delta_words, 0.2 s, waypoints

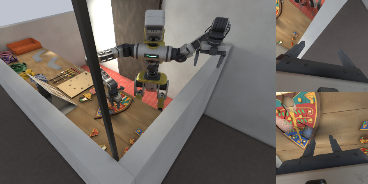R -181 827 781, 0 100 1, 85 0 -53, 46. L 375 421 708, 0 100 0, 98 0 -21, 110. Base. Camera 960, -1 66 75, 100 1 0

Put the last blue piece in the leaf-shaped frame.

R right 80 down 10 near 70 cw 20 L right 1 away 1 tipaway 0 B500500500
